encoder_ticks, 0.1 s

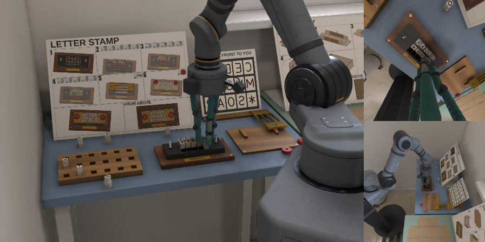R joints 60 -40 27 120 -9 37 -72, 439 -247 61, 2 0 -100, 67 -75 1, 26. Torso joints 697. Base. Camera -56 813 658, 43 -80 -43, -89 -46 -2
2735,1594,2356,3418,1949,2467,1225,26,697,0,0,2048

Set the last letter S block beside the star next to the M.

2733,1595,2351,3416,1947,2475,1224,26,697,0,0,2048
